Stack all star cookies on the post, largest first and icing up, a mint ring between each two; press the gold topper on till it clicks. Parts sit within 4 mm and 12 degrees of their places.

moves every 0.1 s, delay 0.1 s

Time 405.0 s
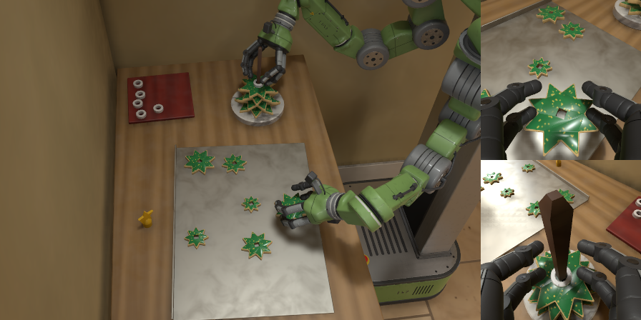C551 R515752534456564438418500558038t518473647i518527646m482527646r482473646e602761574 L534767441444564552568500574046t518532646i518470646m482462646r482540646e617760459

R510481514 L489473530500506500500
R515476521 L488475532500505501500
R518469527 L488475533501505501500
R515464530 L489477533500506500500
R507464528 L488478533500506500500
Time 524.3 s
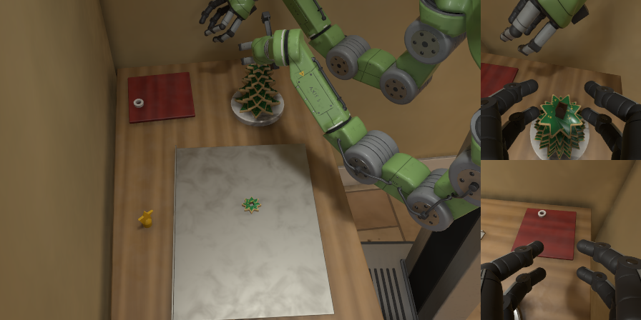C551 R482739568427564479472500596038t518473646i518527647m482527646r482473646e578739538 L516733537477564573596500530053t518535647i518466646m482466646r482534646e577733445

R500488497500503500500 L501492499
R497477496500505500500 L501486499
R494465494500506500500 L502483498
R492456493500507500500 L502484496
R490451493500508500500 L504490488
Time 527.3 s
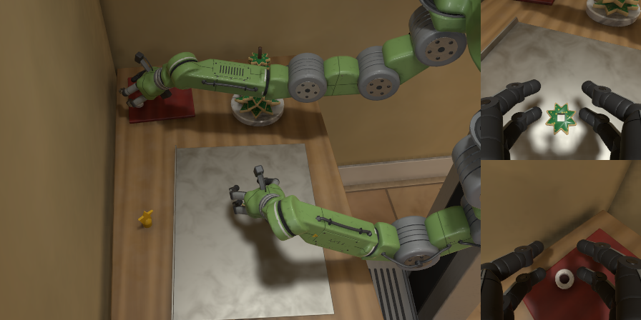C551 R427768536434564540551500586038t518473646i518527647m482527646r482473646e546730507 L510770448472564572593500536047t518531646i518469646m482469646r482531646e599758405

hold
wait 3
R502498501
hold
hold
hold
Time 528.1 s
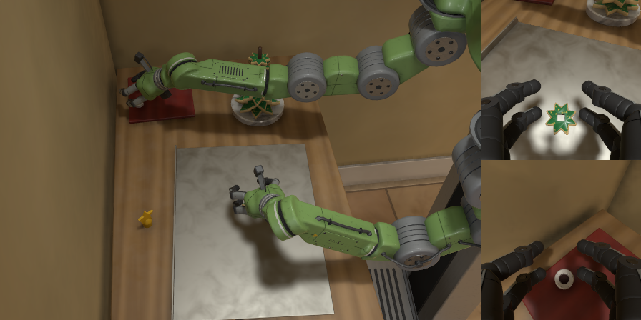C551 R427768536435564540552500586038t518473646i518527647m482527646r482473646e546729507 L510770448472564572593500536047t518531646i518469646m482469646r482531646e599758405

R503507501 L502506500
R504514502 L502513500
R503515502 L502514500
R502512501 L501513500500499500500
R502509499 L501509500
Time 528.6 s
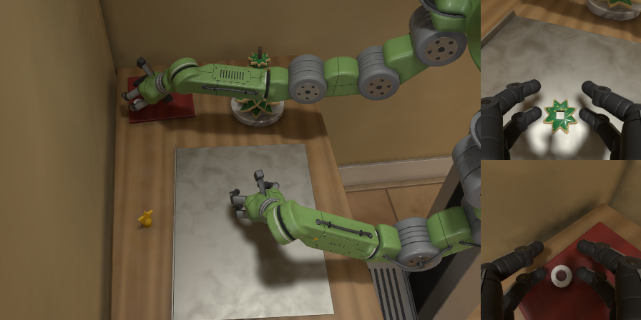C551 R428774537435564540552500586038t518473646i518527647m482527646r482473646e546731507 L510775448472564572593500536047t518531646i518469646m482469646r482531646e601759405

R501504499 L501504500
L501502499
R502500500
hold
R501500500t500502500i500497500m500498500r500502500 Lt500497500i500502500m500502500r500498500
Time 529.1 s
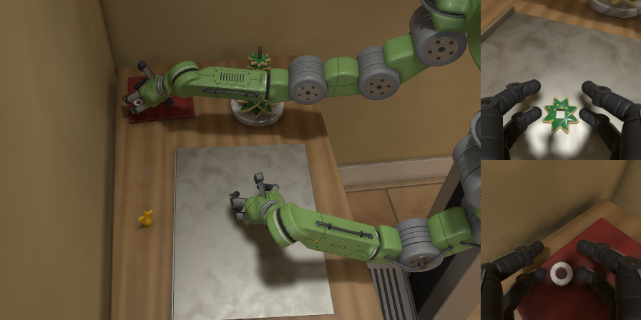C551 R428776537434564540552500586038t518473646i518527647m482527646r482473646e546732507 L510777449472564572593500537047t518531646i518469646m482469646r482531646e601760405

Rt500508500i500491500m500492500r500508500 Lt500492500i500508500m500508500r500492500
Rt500511500i500489500m500489500r500511500 Lt500488500i500511500m500511500r500489500
Rt500505500i500495500m500490500r500510500 Lt500495500i500510500m500511500r500489500
Rt500505500i500495500m500499500r500501500 Lt500495500i500504500m500504500r500496500
Rt500502499i500496498m500496498r500504498 L501502500t500499500m500502500r500498500
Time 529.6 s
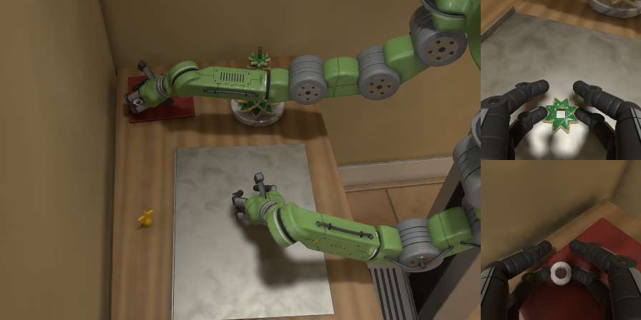C551 R428776536434564540552500586019t518482646i518518647m482520647r482479647e546732507 L510777448472564572593500537026t518521647i518479646m482476647r482526647e601760405

Rt500503498i500494497m500493497r500507497 Lt500496499i500504499m500507498r500493498
Rt500503499i500494498m500491498r500509498 Lt500497499
Rm500492498 Lt500497499i500504499r500492498
Rr500508498 Li500502499
hold
hold
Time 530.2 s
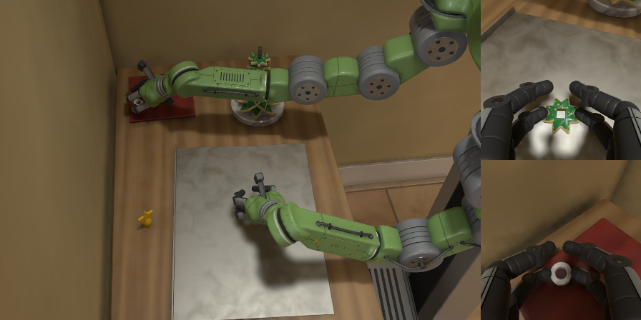C551 R428776537434564540552500586007t518487645i518510644m482520646r482480646e546732507 L510777448472564572593500537017t518517645i518484645m482476647r482526647e601760405

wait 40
R501499500
R501495500
R501488500
R504477499500498500500 L501499500
R509469498500495500500i500501500m500493498r500507498 L501495500
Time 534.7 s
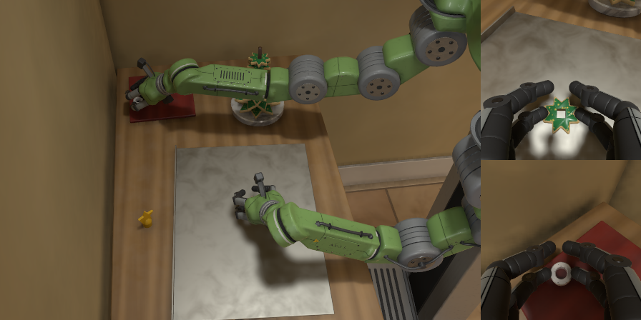C551 R428772536434564539551500586007t518487645i518510644m482520646r482480646e546731507 L510777448472564572593500537017t518517645i518484645m482477647r482526647e601760405

R521464496500492500500i500500501 L502486500
R534462494500490500500i500499500m500492498 L502478500500501500500i500499500m500506498r500494498
R542464493500490500500i500499500 L502472501r500493498
R544467493500490500500 L501468503500502500500i500500501m500507498
R544470492500490500500 L501467506i500501500
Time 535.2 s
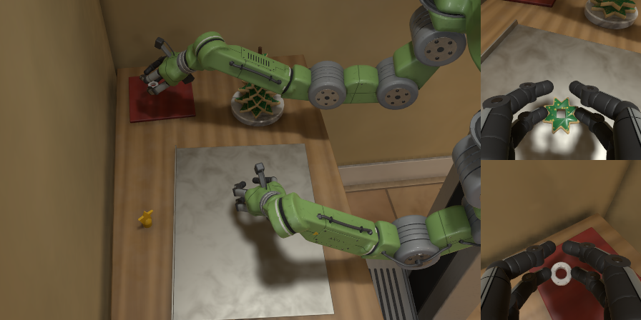C551 R446752533428564527535500594006t518487645i518509645m482520647r482480646e563739509 L510765449473564572594500535017t518517645i518483645m482476646r482525646e598756405

R545471492500490499500 L501468508500502500500i500501500
R545472492500490499500 L501469510
R546472491499489500500 L501468512500502500500
R547473492499489499500 L502469513500502500500
R547473492500489499500 L502469513
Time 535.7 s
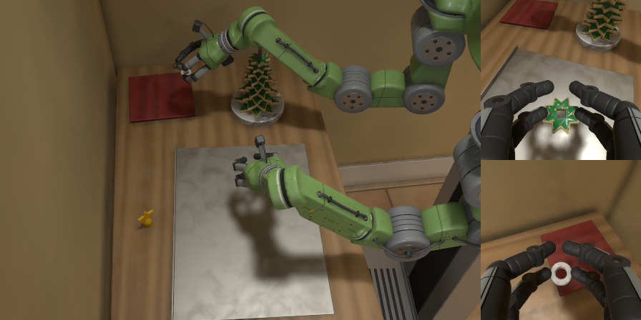C551 R470737527424564512515500599006t518487645i518509645m482520647r482480646e580741510 L510748455476564573595500532017t518517645i518484645m482476646r482525646e591748406

R547473493500490499500 L502470514500502500500
R547474494500490499500e520499503 L502470514
R547474496499489499500e513503506 L502469514500502501500
R548476498499489499500 L501470514
R549478504500489499500 L501470515501502500500
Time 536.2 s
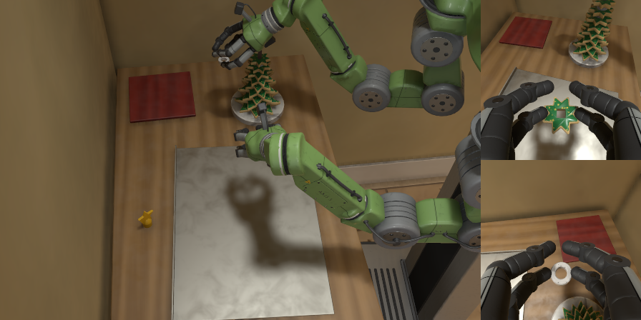C551 R496723524423564497495500600006t518487645i518509645m482520647r482480646e592741511 L511731463478564573596500529017t518517645i518484645m482476646r482525646e584740409

R547483511500490499500 L502470514
R538492520500491499500 L503473512500501500500
R526500524500491499500 L502477511500501500500
R515503521499493499500 L501483509500501500500e490491505
R508503514 L500488506500501500500
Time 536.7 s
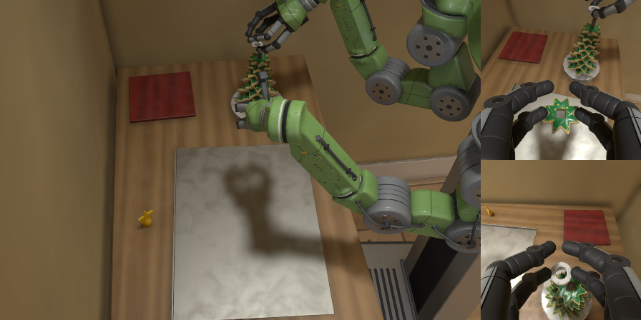C551 R514719533425564484479500598006t518487645i518509645m482520647r482480646e600739515 L512718470480564574597500526017t518517645i518484645m482476646r482525646e578731413

R504501506500499500500
L502497499
hold
R502499499
Re484512511
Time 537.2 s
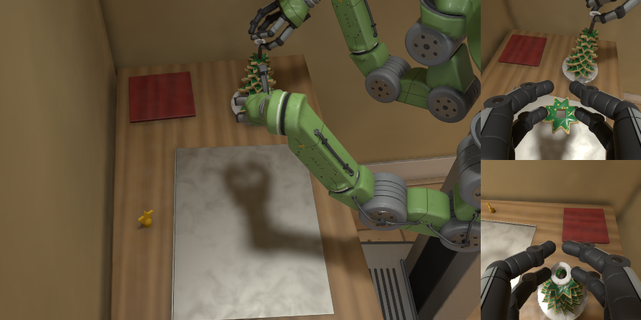C551 R515719535425564483478500598006t518487645i518509645m482520647r482480646e601739516 L512716470481564574597500526017t518517645i518484645m482476646r482525646e578730413

Re484512511
R500500499 L501500500
R500501499 L501501500
Re484513511
Re484512511
Re484512511
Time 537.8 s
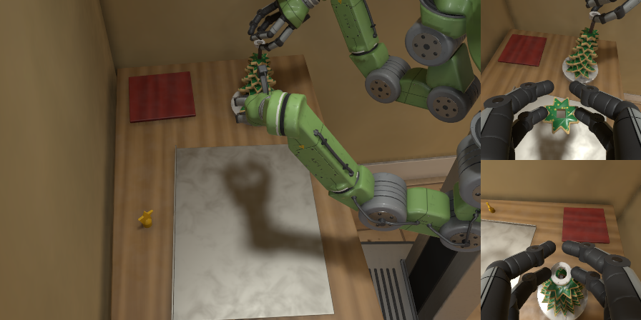C551 R514720535425564483478500598006t518487645i518509645m482520647r482480646e601739516 L511717471481564574597500526017t518517645i518484645m482476646r482525646e578731413

Re484512511
L501499499
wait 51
R502501500e499502502
R503503500e498505502 Le499500500
R503506499500500499500
R502508499
R501510499
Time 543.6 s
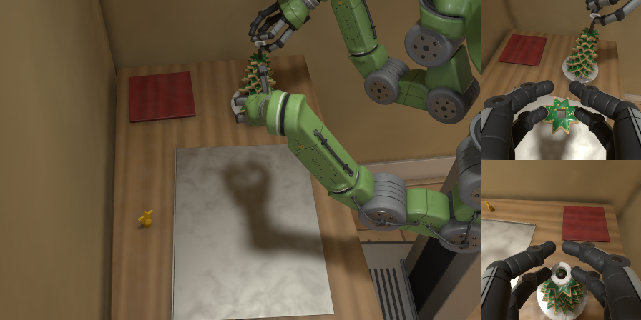C551 R515722535425565483478500598006t518487645i518509645m482520647r482480646e600741516 L511717471481564574597500526017t518517645i518484645m482476646r482525646e577731413

R501512499
R502514500
R501513500
R501509499
R501505499
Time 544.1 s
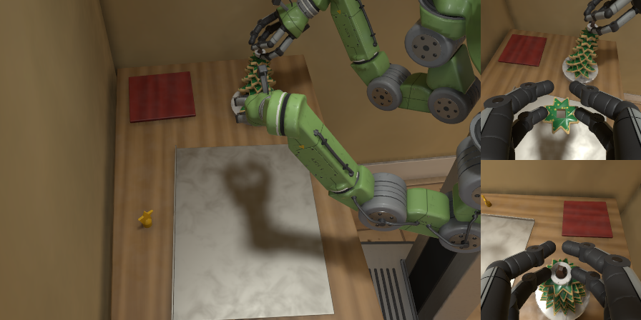C551 R515729535426565483478500598006t518487645i518509645m482520647r482480646e603745514 L511717471481564574597500526017t518517645i518484645m482476646r482525646e578731413

Rt500497501i500504501m500496499r500504499
Rt500491501i500512501m500502499r500498499
Rt500487501i500516502m500507500r500493500
Ri500514501m500507500r500493500
hold
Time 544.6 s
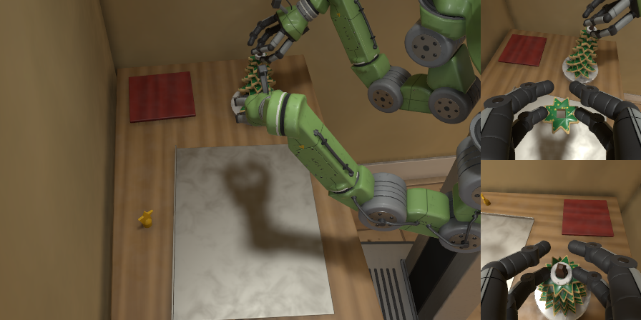C551 R515730535426565483478500598029t518476646i518522646m482524647r482476646e603746514 L511717471481564574597500526017t518517645i518484645m482476646r482525646e578731413

Rt500498500
Ri500501500
L501499500
L502497503500502501500
L502496509500504501500
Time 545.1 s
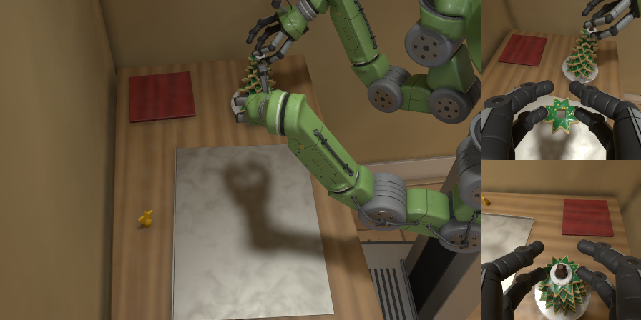C551 R515730535426565483478500598038t518473646i518527646m482527647r482473646e603746514 L511717471481564574597500525017t518517645i518484645m482476646r482525646e577730413

R501496500 L502496519500505500500
R501492500 L503497530500505500500
R501489500 L504499542500506500500
R503487500 L504500550501506500500
R512491502 L504500552501507501500
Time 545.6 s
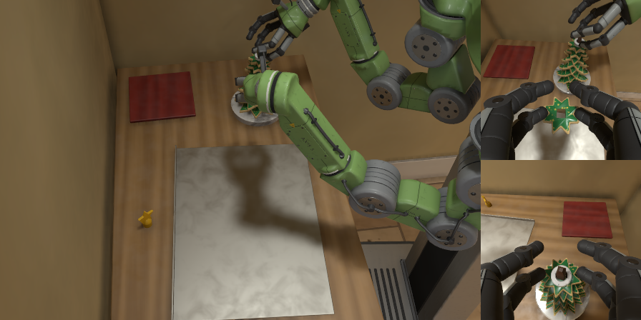C551 R515727535426565483478500598038t518473646i518527646m482527647r482473646e602744514 L513716487489564576599500515017t518517645i518484645m482476646r482525646e574728420

R522497506 L505499552500507501500
R527499517500503501500 L505499552500506500500
R525500529500505500500 L505500552501506500500
R513502540500506500500e503496503 L505502552501507501500e490494529
R500504548500507500500 L504504550501507501500
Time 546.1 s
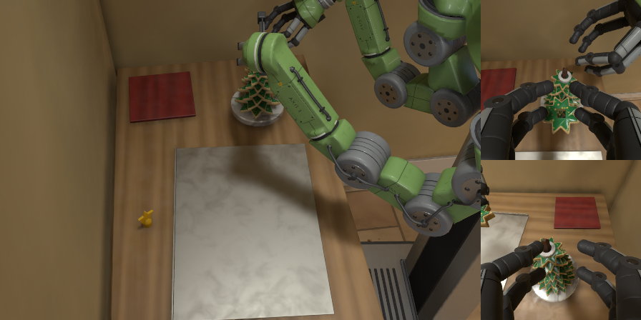C551 R526725545424564487483500599038t518473646i518527646m482527647r482473646e607742514 L515716517499565576600500502017t518517645i518484645m482476646r482525646e569722435

R494504551500507499500 L502505543501506501500
R494506549501507500500 L502506535501505501500
R498508543501506500500 L503504523501503500500
R503509534501506500500 L503503512501502500500
R505508523501506501500 L502501504
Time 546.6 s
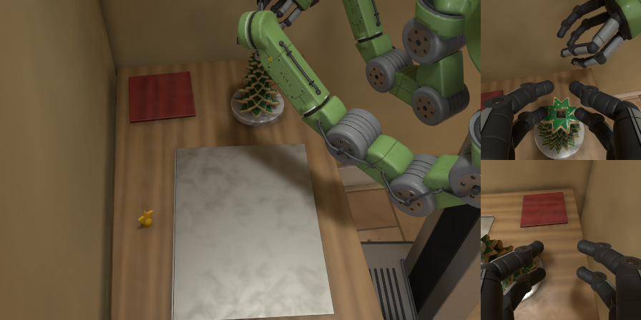C551 R524730572424565495494501600038t518473646i518527646m482527647r482473646e603739524 L516719537507564576600500492017t518517645i518484645m482476646r482525646e565718447

R504505514501505501500
R502503506
hold
hold
R501499500
hold
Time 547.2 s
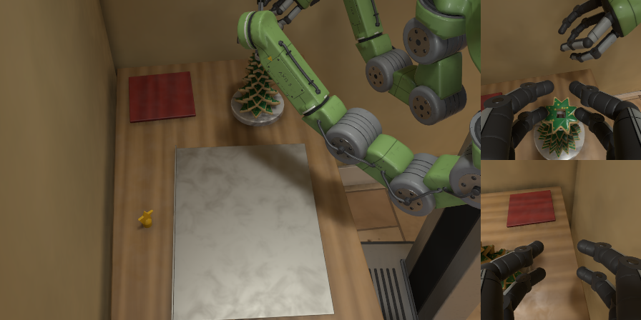C551 R525732578423564500500500600038t518473646i518527646m482527647r482473646e603740526 L516719537507564577600500491017t518517645i518484645m482476646r482525646e565718447

hold
hold
R501498498 L502499498
R502498497
L502498498
hold
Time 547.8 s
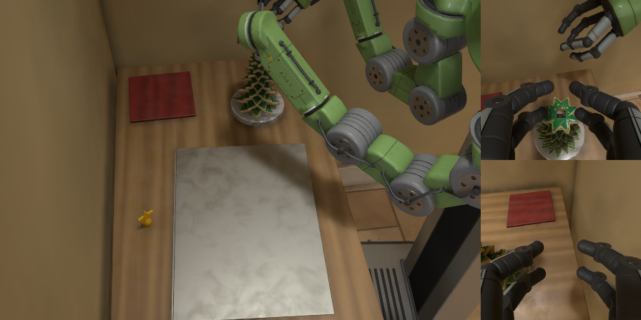C551 R525732577423564500500500600038t518473646i518527646m482527647r482473646e603740526 L517719537507564577600500491017t518517645i518484645m482476646r482525646e565718447

R501499499 L501499499
Re490518517
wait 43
L501503499
L500506499
L500508499
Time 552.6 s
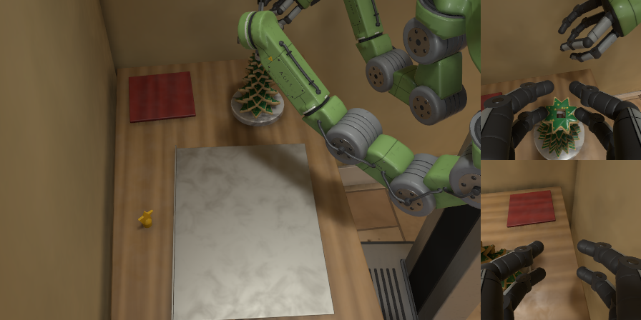C551 R525732577423564500500500600038t518473646i518527646m482527647r482473646e603740526 L517720537507564577600500491017t518517645i518484645m482476646r482525646e565719447

L501508499
L501510499
L501511499
L502510499
L502507499
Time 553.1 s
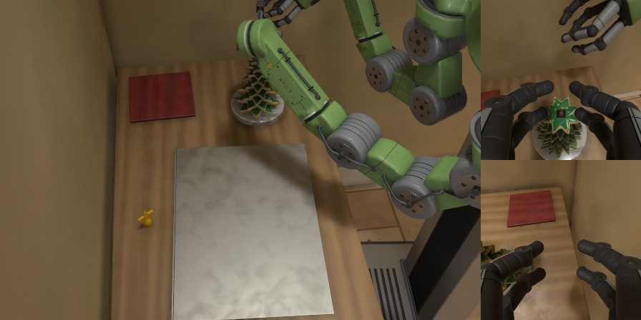C551 R525732577423564500500500600038t518473646i518527646m482527647r482473646e603740526 L516726537507564577600500491017t518517645i518484645m482476646r482525646e566721447

L501504499t500504500i500496500m500503499r500496499
Lt500510501i500489501m500497500r500502500
Lt500514501i500486501m500493500r500506500
Li500488501m500492500r500506500
Li500493501m500495500
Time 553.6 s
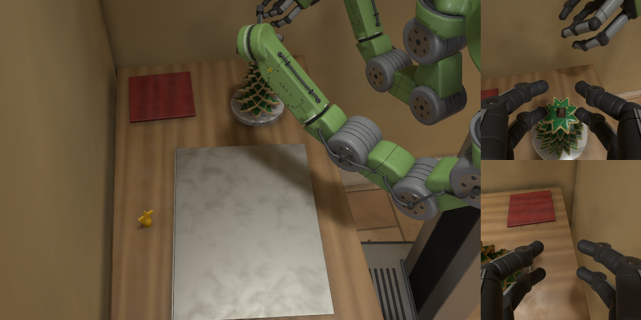C551 R525732577423564500500500600038t518473646i518527646m482527647r482473646e603740526 L516728537507564577600500491039t518528646i518473646m482472647r482529646e566723446

hold
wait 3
L502498499
L502492499
L501486498
L501483498
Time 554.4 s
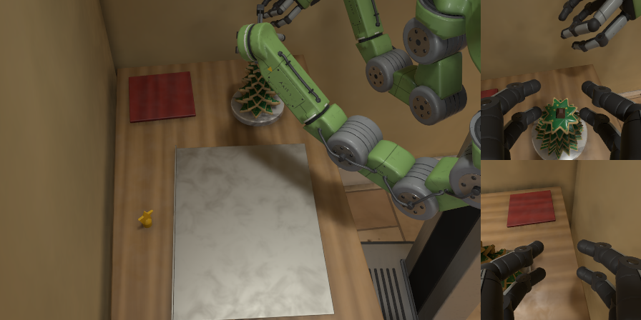C551 R525732577423564500500500600038t518473646i518527646m482527647r482473646e603740526 L517726537507564577600500491047t518531646i518469647m482469647r482532646e566721446

L501484497
L501490491
L499497482
L495501472
L490504466499498500500
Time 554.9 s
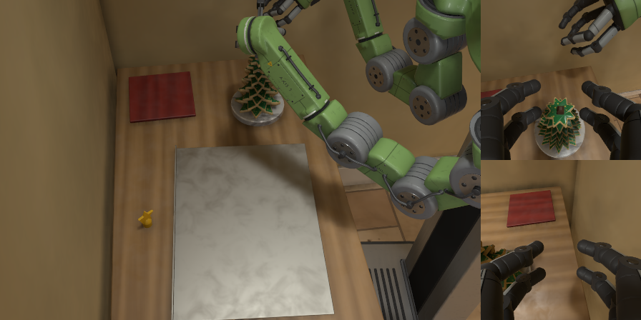C551 R525732578423564500500500600038t518473646i518527646m482527647r482473646e603740526 L516721532507564577600500491047t518531646i518469647m482469647r482532646e565720443

L486507464499491499500
L482509465498485497500t500498500i500503500m500503500r500497500
L480510467497483497500t500492500i500509500m500508500r500492500
L479511468497482497500t500489500i500512500m500512500r500488500
L478512468498482497500t500498499i500504499m500504499r500496499
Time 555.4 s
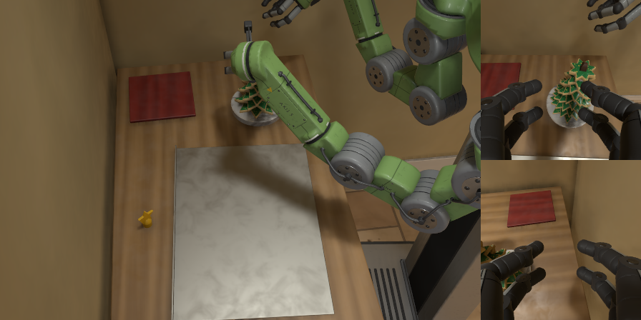C551 R525732577423564500500500600038t518473646i518527646m482527647r482473646e603740526 L505726513492566574599496514036t518526646i518474647m482473647r482527647e567726433

L477511468498482497500t500496499i500507498m500508498r500493498e501511489
L477512468497482497500t500496500i500503500m500503500r500496500
L477511468497482497500t500498500i500504500m500503500r500497500
L477511469497482497500t500497499i500505499m500505499r500495499
L477512469497482498500t500501500i500499500m500499500r500501500
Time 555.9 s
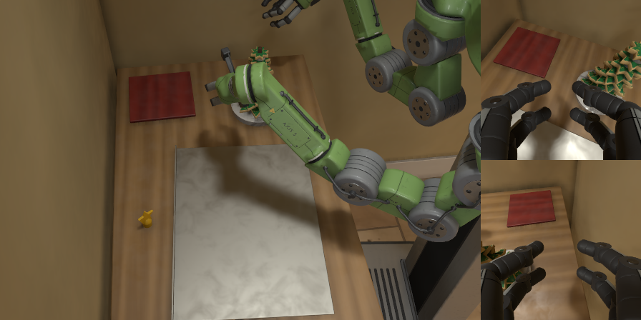C551 R525732577423564500500500600038t518473646i518527646m482527647r482473646e603741526 L491733496472571565588492547023t518520646i518482646m482481646r482519646e568731428

L477512469498482498500t500497500i500503499m500503499r500497499
L477513469498482497500t500501501i500498501m500498501r500502501
L476513469497481497500t500500501i500501500m500501500r500499500
L476512469497481498500t500498499i500505499m500505499r500495499
L477512469498482498500t500499500i500501500m500501500r500500501
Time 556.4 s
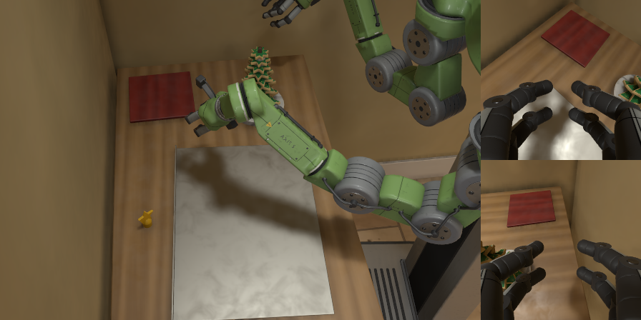C551 R525732577423564500500500600038t518473646i518527646m482527647r482473646e603741526 L477740479456576549566490575021t518519646i518483646m482483646r482518645e567732424

L477513468498482497500i500497501m500497501r500502501
L477512468497482497500t500501501
L476511469497482498500
L477512469497482498500
L477513469497481498500
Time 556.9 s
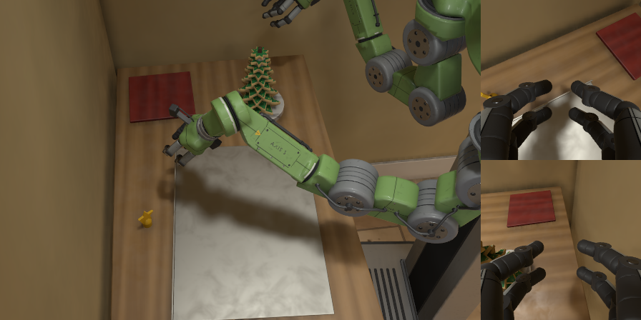C551 R525732577423564500500500600038t518473646i518527646m482527647r482473646e603741526 L464747463448580531540491591022t518519646i518482646m482481646r482518646e563731422

L477513469498481498500
L477512469498482498500
L477512468497482497500
L478513469497482497500
L481513473498482498500
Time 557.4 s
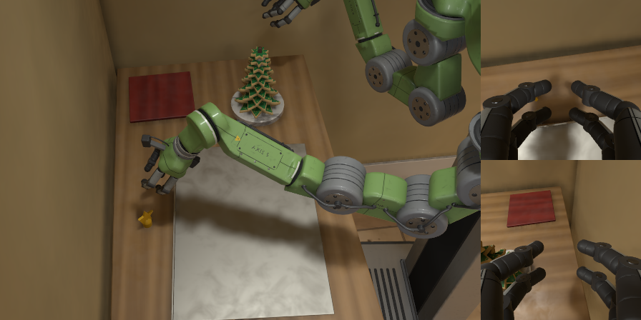C551 R525732577423564500500500600038t518473646i518527646m482527647r482473646e603741526 L451755445446584508506494600022t518519647i518481646m482481646r482518646e556727421

L484511477498482498500
L489507483497482498500
L494504489497483498500
L498502495499489499500
L501500498
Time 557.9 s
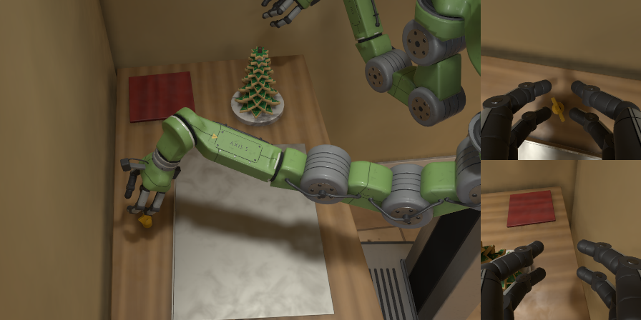C551 R525732577423564500500500600038t518473646i518527646m482527647r482473646e603741526 L442761434452586486472499596022t518519647i518481646m482481646r482518646e547719423

L502500499500500500500
hold
L502500499500499500500
L502503499500495500500
L503506499500491500500
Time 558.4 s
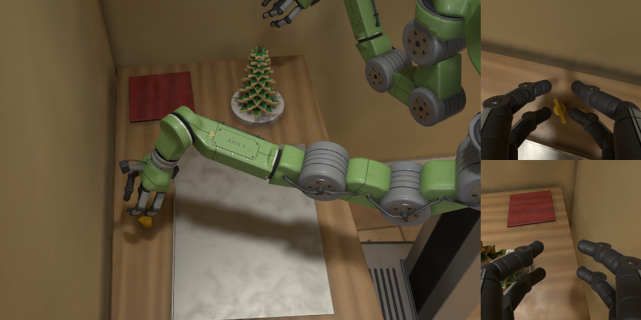C551 R525732577423564500500500600038t518473646i518527646m482527647r482473646e603741526 L442761433452587484468500595022t518519647i518481646m482481646r482518646e547718423

L502506499500490500500
L502508498500491500500
L502512498500494500500
L502516499
L501516499
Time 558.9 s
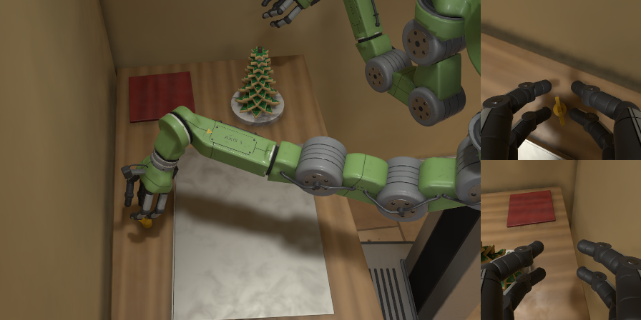C551 R525732577423564500500500600038t518473646i518527646m482527647r482473646e603741526 L443766433456587477454500589022t518519647i518481646m482481646r482518646e545717426

L501513499t500497500i500502500m500502500r500498500
L502509499t500495500i500505500m500504500r500496500
L502505499t500495500
Lt500495500i500505500m500504500r500496500
Lt500495500i500505500m500504500r500496500
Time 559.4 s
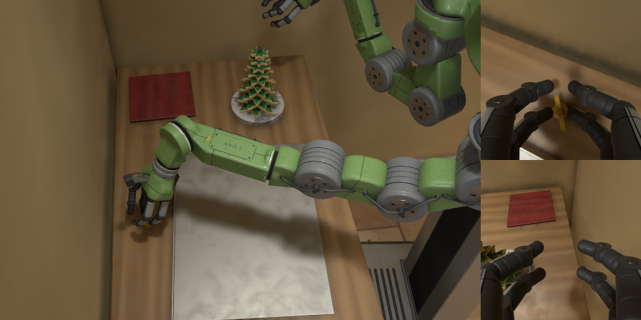C551 R525732577423564500500500600038t518473646i518527646m482527647r482473646e603741526 L443773433456587477454500589014t518514647i518485646m482484646r482515646e545719426

Lt500495500i500505500m500504500r500496500
Lt500495500i500505500m500504500r500496500
Lt500495500i500505500m500504500r500496500
Lt500496500i500505500m500504500r500496500
Lt500499500i500502500m500501500r500499500
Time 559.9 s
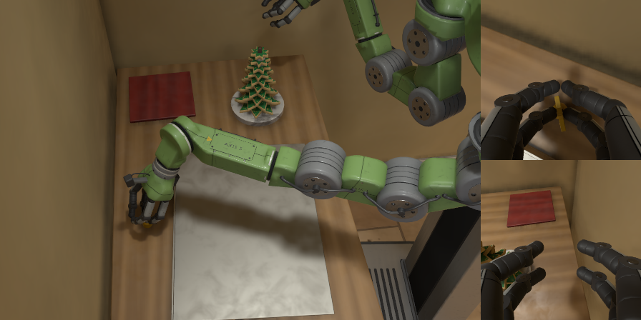C551 R525732577423564500500500600038t518473646i518527646m482527647r482473646e603741526 L443773433456587477454500589000t518506647i518492647m482489647r482510647e545719426

Lt500497498i500505497m500505498r500495498
Li500505497
Lr500496498
hold
L501498499
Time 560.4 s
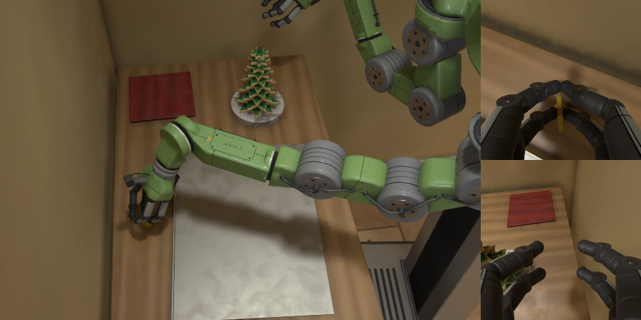C551 R525732577423564500500500600038t518473646i518527646m482527647r482473646e603741526 L443773433456587477454500589000t518506646i518493646m482490646r482509646e545719426

L501495499m500504498
L502490499
L503481500500505500500
L504474504500510500500
L510471513500514500500
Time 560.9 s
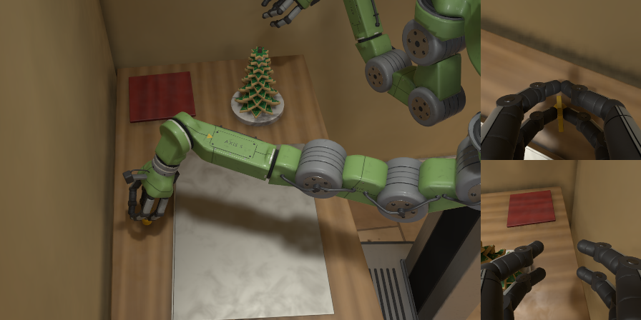C551 R525732577423564500500500600038t518473646i518527646m482527647r482473646e603741526 L443767433455587479458500591000t518506646i518493646m482490646r482509646e547718425

L517470522500517500500
L521472528500519500500t500498499
L522475531500519500500i500503499
L522478532500518500500
L523480532500518499500
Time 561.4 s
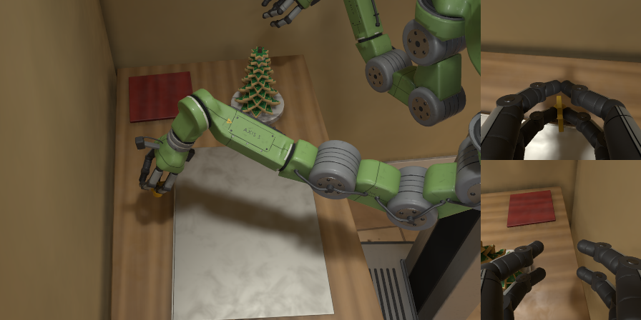C551 R525732577423564500500500600038t518473646i518527646m482527647r482473646e603741526 L451753446450586493487500599000t518506646i518493646m482490646r482509646e554720426

L524481532500519499500
L524481533500519499500i500504498
L524481534500519499500
L524481534501519500500
L524482533501518500500
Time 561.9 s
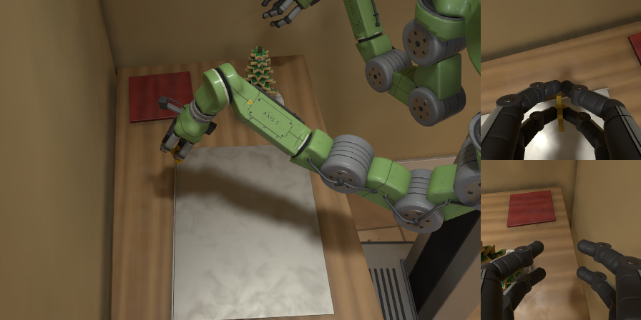C551 R525732577423564500500500600038t518473646i518527646m482527647r482473646e603741526 L465742467451586512525501597000t518506646i518493646m482490646r482509646e561719431

L525482534500518499500
L525482533500519499500
L524482533500519500500
L524482533501518500500
L525482532501518499500
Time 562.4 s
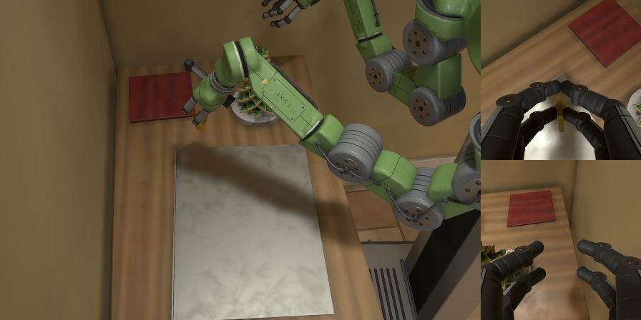C551 R525732577423564500500500600038t518473646i518527646m482527647r482473646e603741526 L479732486458586528557501582000t518506646i518493646m482490646r482509646e564714436

L525483533500519499500
L525482533500519500500
L525483533500518500500i500503499
L525483533501518499500
L525484532501518499500
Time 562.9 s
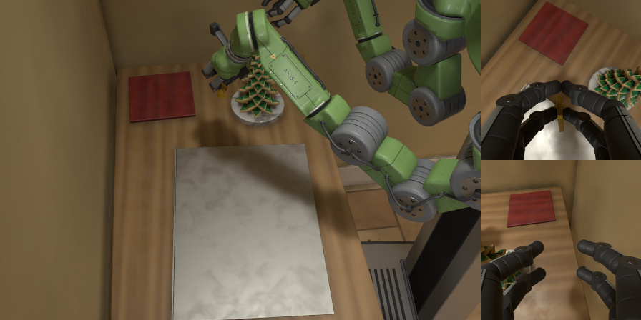C551 R525732577423564500500500600038t518473646i518527646m482527647r482473646e603741526 L491724504470587540580501560000t518506646i518493646m482490646r482509646e565708441

L525484533500519500500
L526484533500519500500
L526484533501518500500
L526486533501518500500
L526489533500519500500
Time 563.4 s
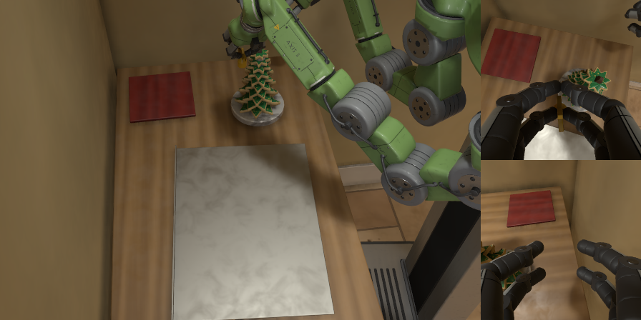C551 R525732577423564500500500600038t518473646i518527646m482527647r482473646e603741526 L506715525487587548597500525000t518506646i518493646m482490646r482509646e566696451

L523494528500519500500
L519499523501517500500
L514502515501514500500
L509502508501510500500
L504501502501505500500
